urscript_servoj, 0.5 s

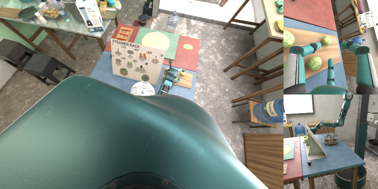R joints -13 10 87 8 -46 85, 623 52 84, 76 -40 -51, -25 -90 35, 61, tips 0 -39 152, 33 19 152, -34 20 152. Torso joints 725. Base. Head 37 70. Camera 73 33 793, 28 21 -94, 61 -80 0
servoj([-0.2281, 0.1804, 1.5116, 0.1373, -0.7942, 1.4758])
rq_move(150)
set_thumb([0.000, -0.039, 0.152])
set_index([0.033, 0.019, 0.152])
set_middle([-0.034, 0.020, 0.152])
set_torso([0.725])
set_base([0.000, 0.000, 0.0000])
set_head([0.6505, 1.2173])

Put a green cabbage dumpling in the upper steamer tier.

servoj([-0.1745, 0.3347, 1.2383, 0.2044, -0.7616, 1.3082])
